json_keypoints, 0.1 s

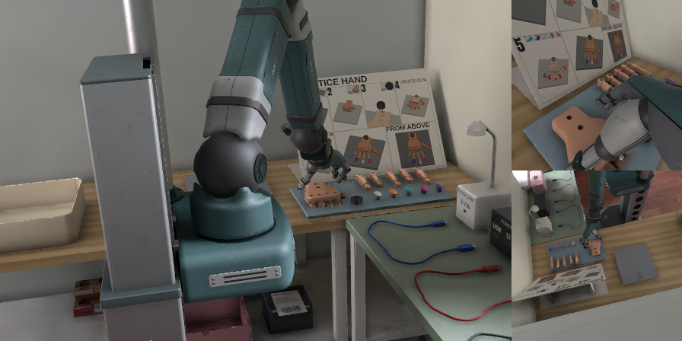R 334 472 57, -19 51 -84, 94 35 0, 95, tips 15 -8 124, 21 101 126, 4 102 125. Base. Camera -39 -938 591, 14 94 -32, 98 -17 -6
{"arm": {"points": [356.5, 411.2, 158.1, 279.6, 452.3, 57.6, 387.5, 492.2, 57.3], "thumb": [15.0, -8.2, 124.3], "index": [21.1, 101.2, 125.7], "middle": [4.1, 102.5, 125.3]}, "base": [0.0, 0.0, 0.000]}

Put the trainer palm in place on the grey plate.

{"arm": {"points": [356.6, 411.4, 156.0, 279.9, 452.5, 55.5, 387.2, 492.4, 55.1], "thumb": [15.1, -8.2, 124.3], "index": [21.2, 102.5, 125.6], "middle": [4.1, 102.8, 125.8]}}
